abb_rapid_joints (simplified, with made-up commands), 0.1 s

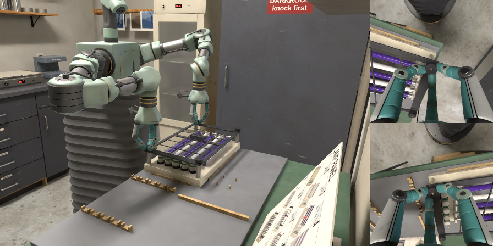R joints 72 72 -75 139 -135 116 172, 322 -327 962, 0 -4 -100, 83 56 -2, 17, tips 0 -16 145, 20 8 146, -13 2 144. L joints 108 15 -118 110 -101 74 -169, 428 37 961, 0 0 -100, -55 83 0, 15, tips 0 19 145, 11 -13 145, -10 -4 144. Torso joints 402. Base. Camera 675 -1228 1359, -23 93 -30, 97 24 2
T_ROB_R: MoveAbsJ [72.2,72.3,-75.2,138.8,-135.4,116.2,172.5], v10, fine, tool0;
T_ROB_R: g_MoveTo 17.4;
T_ROB_R: Set_thumb [0.0,-15.6,145.0];
T_ROB_R: Set_index [19.5,8.1,146.0];
T_ROB_R: Set_middle [-13.3,1.7,144.4];
T_ROB_L: MoveAbsJ [108.0,15.2,-118.5,110.2,-101.0,73.6,-168.8], v10, fine, tool0;
T_ROB_L: g_MoveTo 15.3;
T_ROB_L: Set_thumb [0.0,19.3,145.1];
T_ROB_L: Set_index [11.2,-12.6,145.3];
T_ROB_L: Set_middle [-10.2,-3.6,144.1];
Set_torso [401.8];
Set_base [0.0,0.0,0.0];

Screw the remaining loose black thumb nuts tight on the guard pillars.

T_ROB_R: MoveAbsJ [72.8,72.2,-75.9,139.2,-135.5,115.7,167.7], v30, fine, tool0;
T_ROB_R: g_MoveTo 9.0;
T_ROB_R: Set_thumb [0.0,-15.2,144.6];
T_ROB_R: Set_index [18.6,8.1,145.5];
T_ROB_R: Set_middle [-12.8,1.2,144.0];
T_ROB_L: MoveAbsJ [107.9,15.2,-118.1,110.4,-101.2,74.0,-164.1], v20, fine, tool0;
T_ROB_L: g_MoveTo 6.1;
T_ROB_L: Set_thumb [0.0,18.9,144.7];
T_ROB_L: Set_index [10.8,-11.5,144.9];
T_ROB_L: Set_middle [-9.8,-3.9,143.7];
